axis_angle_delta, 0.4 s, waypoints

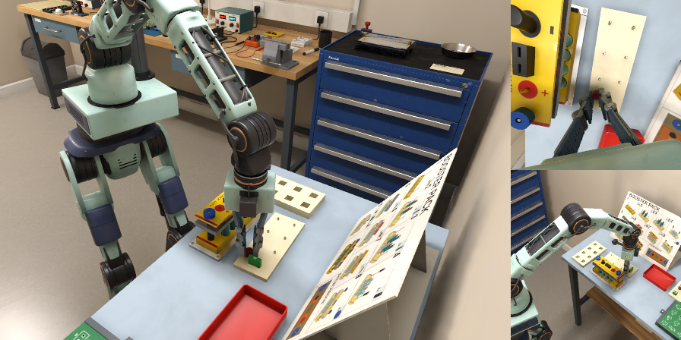R 624 24 887, 0 0 -100, 70 71 0, 14. Base. Camera 1076 -355 1488, -63 54 -56, 64 77 3

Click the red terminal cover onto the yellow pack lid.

position: -1.7 -0.2 6.1; rotation: 0.00 -0.06 -1.00 2.8; gripper: 0.8
